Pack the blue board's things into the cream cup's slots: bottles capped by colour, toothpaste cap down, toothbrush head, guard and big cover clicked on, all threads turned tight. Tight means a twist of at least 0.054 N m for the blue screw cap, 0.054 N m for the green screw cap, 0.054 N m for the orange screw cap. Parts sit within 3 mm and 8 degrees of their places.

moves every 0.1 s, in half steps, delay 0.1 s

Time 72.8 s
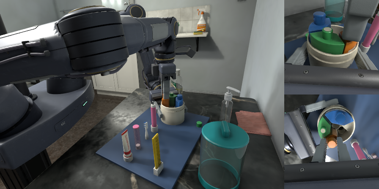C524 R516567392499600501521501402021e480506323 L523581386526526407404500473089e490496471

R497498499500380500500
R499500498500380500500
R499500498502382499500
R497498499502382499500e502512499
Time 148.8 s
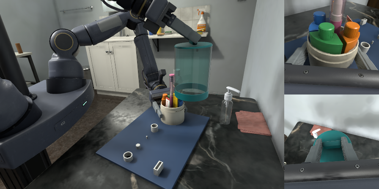C524 R531511361580559500500500400039e437452302 L523581386526526407404500473089e490496471

R477430587500480500500
R475440589502480499500
R474452596501480497500
R478494579499482498500
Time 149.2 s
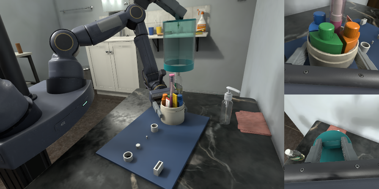C524 R526498380579560512514500401039e437450307 L523581386526526407404500473089e490496471

R485538555500488500500
R491576526500494500500
R496586511
R496588502e538526503
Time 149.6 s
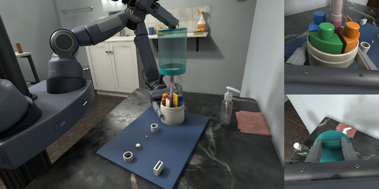C524 R523507390579559517522499402039e443452312 L523581386526526407404500473089e490496471

R497590499e544532501
R498588496
R497582499
R496558500
